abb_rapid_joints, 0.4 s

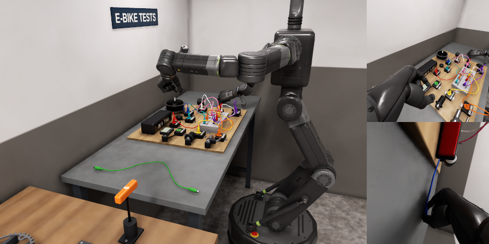R joints 58 65 -116 102 -30 -58 65, 434 -422 831, 47 -68 -57, 83 56 2, 3, tips 14 34 125, 15 62 126, 6 43 74, -10 40 66, -21 39 60. L joints 78 76 -76 77 133 -75 -24, 435 397 1114, -29 -50 -82, -86 51 0, 11, tips 15 -29 125, 15 -66 126, 6 -43 74, -10 -40 66, -22 -39 59. Torso joints 389. Base. Camera -28 1509 1421, 35 -87 -35, -93 -36 -2
T_ROB_R: MoveAbsJ [58.2,64.9,-115.8,102.4,-30.0,-57.7,64.7], vmax, fine, tool0;
T_ROB_R: g_MoveTo 2.9;
T_ROB_R: Set_thumb [14.0,34.4,124.7];
T_ROB_R: Set_index [15.4,61.5,125.8];
T_ROB_R: Set_middle [6.4,43.1,74.2];
T_ROB_R: Set_ring [-9.9,40.4,65.8];
T_ROB_R: Set_little [-21.2,39.3,59.7];
T_ROB_L: MoveAbsJ [78.3,76.3,-75.8,76.9,133.2,-74.8,-23.8], vmax, fine, tool0;
T_ROB_L: g_MoveTo 10.8;
T_ROB_L: Set_thumb [15.2,-28.7,124.6];
T_ROB_L: Set_index [15.3,-65.8,125.6];
T_ROB_L: Set_middle [6.5,-43.3,73.9];
T_ROB_L: Set_ring [-9.7,-40.0,66.1];
T_ROB_L: Set_little [-21.5,-38.8,59.5];
Set_torso [389.3];
Set_base [0.0,0.0,0.0];

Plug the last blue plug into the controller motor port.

T_ROB_R: MoveAbsJ [58.1,64.8,-115.8,102.2,-30.1,-57.5,64.9], vmax, fine, tool0;
T_ROB_R: g_MoveTo 0.0;
T_ROB_R: Set_thumb [17.0,54.2,118.2];
T_ROB_R: Set_index [19.4,41.5,118.6];
T_ROB_R: Set_middle [6.4,43.2,71.2];
T_ROB_R: Set_ring [-9.9,40.4,63.8];
T_ROB_R: Set_little [-21.2,39.3,57.7];
T_ROB_L: g_MoveTo 10.9;
T_ROB_L: Set_thumb [15.1,-27.9,124.6];
T_ROB_L: Set_index [15.3,-65.4,125.5];
T_ROB_L: Set_middle [6.4,-43.2,74.0];
T_ROB_L: Set_ring [-9.7,-40.0,66.2];
T_ROB_L: Set_little [-21.3,-38.8,59.5];
